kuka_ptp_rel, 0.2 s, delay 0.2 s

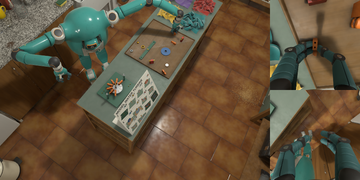R joints 89 95 -50 122 -71 97 -27, 387 -312 175, 1 0 -100, -18 -98 -1, 30, tips 0 -24 146, 12 23 147, -12 23 147. L joints 73 111 -104 54 -43 67 -127, 248 787 32, 0 1 -100, 26 -96 -1, 6, tips 0 12 145, 12 -12 146, -12 -11 146. Torso joints 440. Base. Camera 1248 -170 1520, -37 20 -91, 44 90 2

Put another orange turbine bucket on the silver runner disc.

R: PTP_REL {A1 -0.01, A2 -0.06, A3 -0.03, A4 -0.07, A5 -0.04, A6 0.01, A7 -0.03}
R: GRIP(29.9)
L: PTP_REL {A1 2.12, A2 3.71, A3 4.86, A4 7.00, A5 -6.74, A6 1.92, A7 3.06}
L: GRIP(0.0)
